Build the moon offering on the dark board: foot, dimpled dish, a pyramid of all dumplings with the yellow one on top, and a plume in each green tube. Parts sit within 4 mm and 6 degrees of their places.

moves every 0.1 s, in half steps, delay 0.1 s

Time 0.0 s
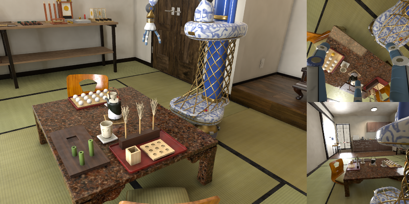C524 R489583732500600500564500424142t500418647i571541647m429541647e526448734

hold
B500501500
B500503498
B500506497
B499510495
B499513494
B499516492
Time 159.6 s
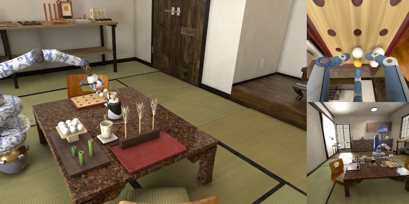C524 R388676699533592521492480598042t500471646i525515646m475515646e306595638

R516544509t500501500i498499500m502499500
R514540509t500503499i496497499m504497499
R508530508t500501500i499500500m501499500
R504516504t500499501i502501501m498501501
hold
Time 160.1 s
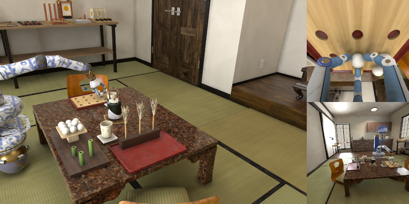C524 R391685701533592521492480598037t500472646i523513646m477513646e308605641

hold
Rt500503500i498499500m502499500
Rt500505500i496498500m505498500
Rt500505500
Rt500504500i496498500m502499500
Rt500503499i496498499m504497498
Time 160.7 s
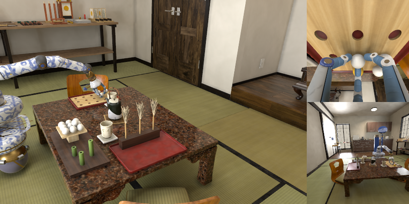C524 R391685701533592521492480598035t500475647i522513647m477513647e308605641

Rt500503498i496497498m505497497
Ri497498498m505497498
Rm504498498
hold
hold
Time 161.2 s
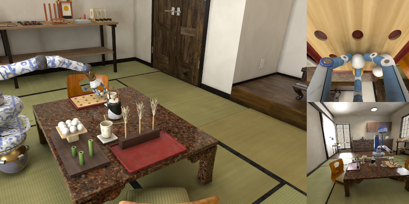C524 R391685701533592521492480598034t500475646i522513646m478513646e308605641

R498484498
R496468492500502500500
R492458468500504500500
R491454440500506500500
R492454416500508502500
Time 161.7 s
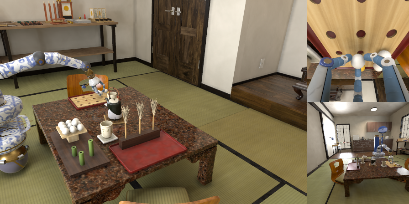C524 R390677694534592521494480598034t500475646i522513646m478513646e307593636

R491460402500510504500i496498498m504497499e491428434
R491464396500512502500i495498498e491434432
R491468394498512502500
R493470394498512504500m505497498
R492472392498514504500
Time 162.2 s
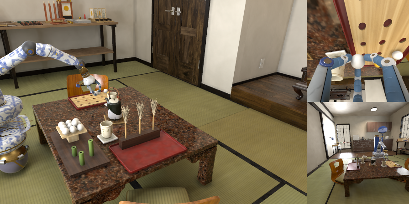C524 R388668666534592517505480598034t500475646i522513646m478513646e303576618

R492472392498516502500
R493472394500516502500
R493470396500518504500
R493468394498520504500i496498499m504498499
R491468396498522504500i497498499
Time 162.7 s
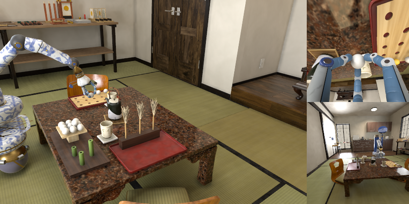C524 R385660637535593511522481596034t500475646i522513646m478513646e296565605

R489468396498526504500
R489470396498526504500
R491474394498524502500
R491480394498520502500
R492482390500518504500
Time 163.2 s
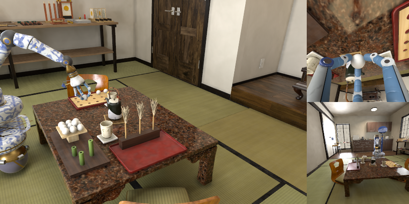C524 R383652608534594503543482589034t500475646i522512646m478513646e288559596

R494486390500518504500
R494492392498516502500
R496496390498514500500
R496498390500512502500
R496500392500512502500
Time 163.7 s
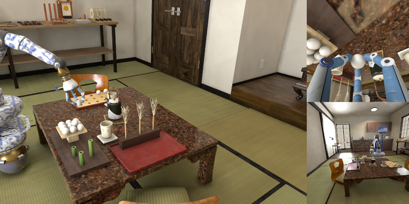C524 R381650578532595498555483582034t500475646i522512646m478513646e286559585

R498504390498514502500
R500510390498514502500
R503516396498512500500
R506524418498508500500
R509530441
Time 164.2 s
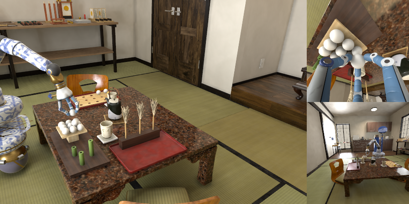C524 R381654550530595494564484575034t500475646i522512646m478513646e289565575

R508528470500502500500
R507522490t500502499i497499499m503498499
R504516500t500501500i499500500m501499500
Rt500499500i501500500m499500500
R500500500t500499500i501501500m499501500
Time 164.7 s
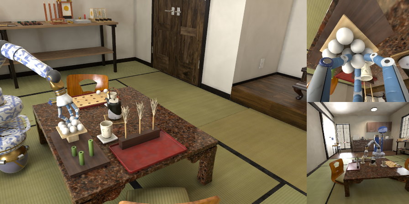C524 R383659546530595494564484575036t500475646i522513646m477513647e292569572

Rt500498500i502501500m498501500
hold
R500500500t500498500m499501500
R500498500t500497500i502501500m498501500
R496486500t500497500i503501500m498501500
R490472507i502501500m498501500
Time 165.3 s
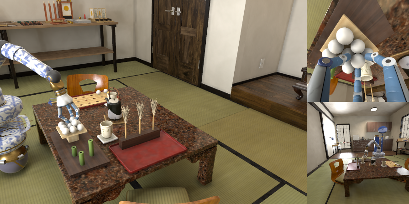C524 R383659546530595494564484575042t500471646i525514646m475515647e291569572

R487464529500498500500
R487464555500496500500t500499500
R486472583500492498500
R489486603500490498500
R492494611500488500500
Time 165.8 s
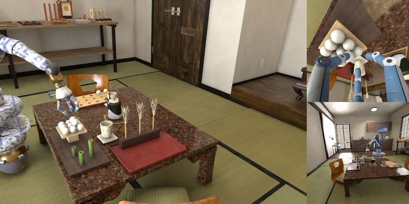C524 R380651560532595495561484577045t500469646i526515646m473515647e286560581

R494500612502488500500
R496504612502488500500
R498506612502488500500
R496508610500490498500
R496510610500490498500
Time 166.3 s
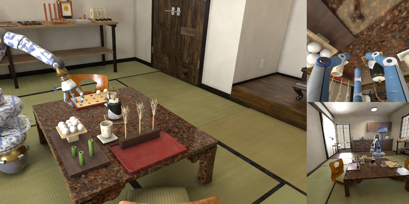C524 R378651591533594499552483584045t500469646i526515646m473515647e285556593

R498512612502488498500
R500514612502486500500
R500514610502486498500
R500516612500486498500
R500520610500486498500
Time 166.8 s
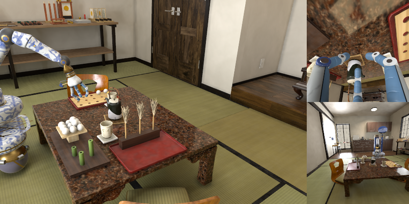C524 R378655621535594503542482589046t500469646i526515646m473515647e288558604

R500520610502484498500
R500520610502482498500
R502520608502480496500
R502524608502476496500
R502524608502476496500
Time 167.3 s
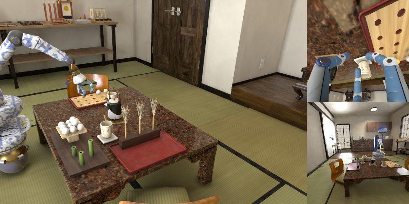C524 R378661651536593509526481595046t500469646i526515646m473515647e293564616

R502522608502476496500
R500520608502476496500
R500520608502478496500
R500520610502480496500
R498520610502482498500
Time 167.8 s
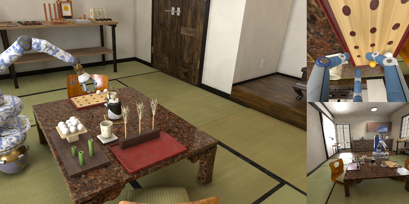C524 R378667681535592517504480598046t500469646i526515646m473515647e298574629

R498520608500484498500
R499520604500488496500
R499520596502490496500
R498516572
R500512544
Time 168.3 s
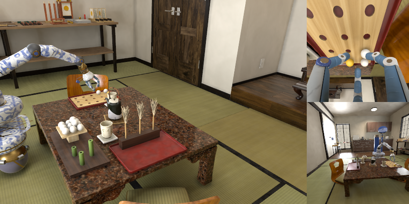C524 R378672709534591522492480598046t500469646i526515646m473515647e300590644

R501504520
R500502506
hold
hold
hold
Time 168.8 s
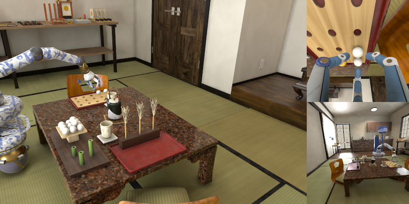C524 R378674713535591522492479598046t500469646i526515646m473515647e300592645

hold
R504510502t500501500i499499500m502499499
R508522506t500504499i494497499m507496498
R512538509t500501500i499500500m502499500
R516544509t500504499i496498499m505497499
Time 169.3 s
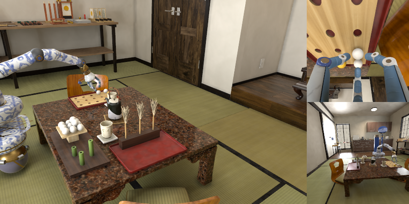C524 R379678714535591522492479598039t500471646i523513646m477513646e302597647

R514540509t500500501i502501501m498501501
R510528507
R506514504m497502501
hold
hold
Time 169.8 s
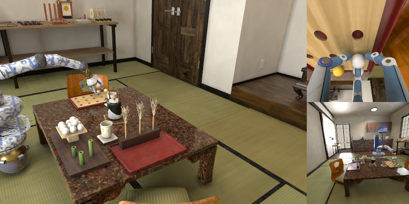C524 R382685716535591522492479598041t500471647i525514647m475514647e303605649

Rt500504500i497498500m503498500
Rt500506500i495497500m505497500
Rt500506500
Rt500502499i497498499m503498499
Rt500504498i494497497m506497497
hold
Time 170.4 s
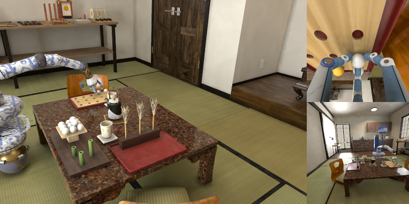C524 R382685716535591522492479598034t500475647i522513647m478512647e303604649

hold
Rm505498498
hold
R498498500
R498486498
R496472492
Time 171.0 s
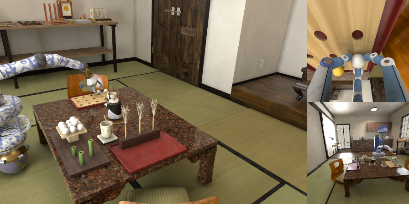C524 R382685716535591522492479598034t500476647i522513646m478513646e303604649

R492460470500502502500
R491454442500504502500
R494454418500506502500e497416440
R493460404498508502500e495422434
R493466398498510502500
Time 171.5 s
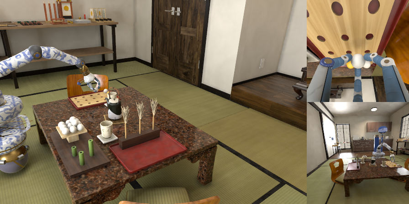C524 R380673699535591521497479598034t500476647i522513646m478513646e302584636

R493470396498510502500
R495472394500510504500
R495474394500510504500
R495476394498510502500
R494476392498510502500
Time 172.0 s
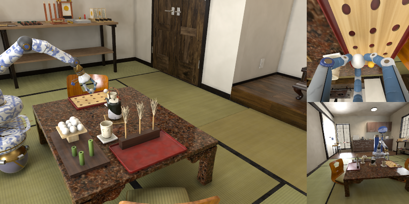C524 R378665670536592517506479598034t500476647i522513646m479513646e297569620

R496476392498510504500
R497478394498512504500
R495480394498512502500
R495480394500512502500
R495480394500512502500
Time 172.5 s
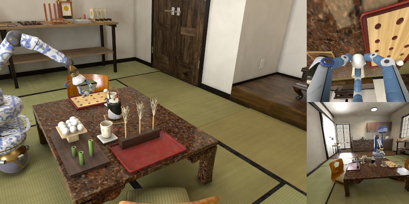C524 R377660641536592513517480596034t500476647i522513646m479513646e290560605

R495478394498514502500
R495478394498514504500m504497498
R495480394498516504500
R495478396498518502500
R495476396500518502500
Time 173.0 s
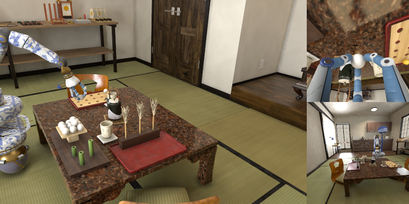C524 R375654612535593507531481593034t500476647i522513646m478512646e283555594

R495476394500518502500
R496474392498518504500
R496474392498518504500
R497478394498516502500
R499480394498516502500
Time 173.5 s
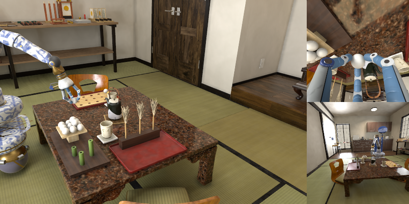C524 R373647582534594501546482587034t500476647i522513646m478512646e279554585

R503484396500516502500
R504488392500514502500
R504492392498514502500
R506500392498514502500
R509508395498514502500t500504498i496496498
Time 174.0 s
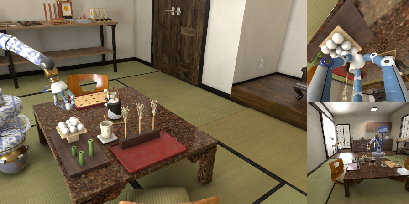C524 R374644556532595497557483581034t500476647i522513646m478512646e280557577

R513524399498514502500
R517538409498512500500
R519550435
R518552467500504498500
R515542487
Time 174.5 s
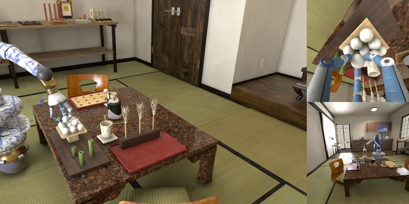C524 R379655533530595494564484575034t500475646i522512646m478512646e289570566

R510526495t500503499i496498499m504499499
R506514500t500501500i499499500m501500500
Rt500499500i501500500m499500500
Rt500499500i501500500m499500500
Rt500498500i502501500m498501500
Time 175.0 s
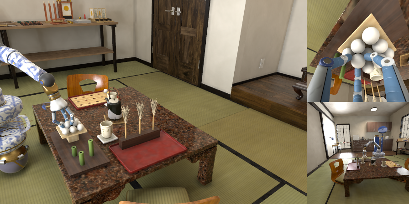C524 R380659532531595494565484575036t500474647i523513647m477513646e290572565

Rt500498500
hold
R498498500t500498500i501501500m498501500
R496486500t500497500i502502500m497502500
R492470506
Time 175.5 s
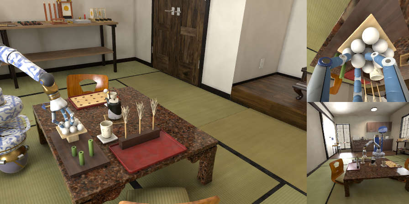C524 R380658532531595494565484575042t500471647i525514647m475514646e290571565

R485456527500498500500
R483450553500494498500
R488460581500490496500
R493476600502488496500
R496488608502488496500
